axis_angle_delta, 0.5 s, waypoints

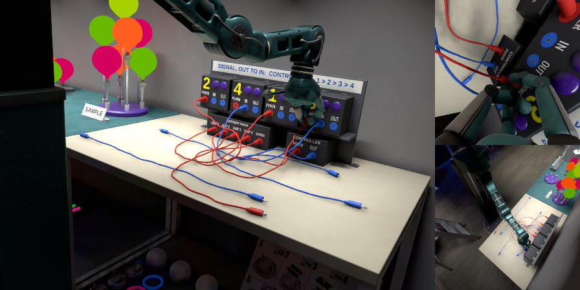R 663 -193 129, 54 -1 -84, 84 -3 54, 21, tips 0 30 107, 11 6 150, -11 7 150. Base. Camera -373 -567 367, 80 52 -29, 56 -82 8

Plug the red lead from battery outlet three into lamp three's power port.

position: 0.1 0.0 0.2; rotation: -0.16 -0.98 0.08 0.4; gripper: 3.7; thumb: 0.0 0.0 0.0; index: 1.3 0.7 -0.1; middle: -1.3 0.7 -0.2
base: 0.0 0.0 0.0
